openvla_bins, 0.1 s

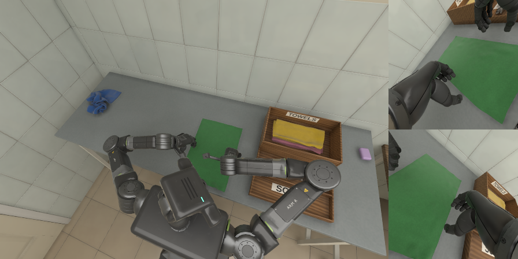R 168 163 953, 4 56 83, 37 -78 51, 51, tips 15 14 124, 21 80 125, 4 80 125, -12 81 122, -28 83 109. L -30 109 1005, 9 56 82, -73 60 -33, 51, tips 15 -13 125, 21 -80 125, 4 -80 125, -13 -81 122, -28 -83 109. Base. Camera 1010, -7 -53 -84

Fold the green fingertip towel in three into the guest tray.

129 126 129 129 128 125 135 128 128 128 128 128 128 128 128 128 128 127 128 128 127 128 129 126 128 128 123 118 135 128 127 128 128 128 128 128 128 128 128 128 128 128 128 128 128 128 128
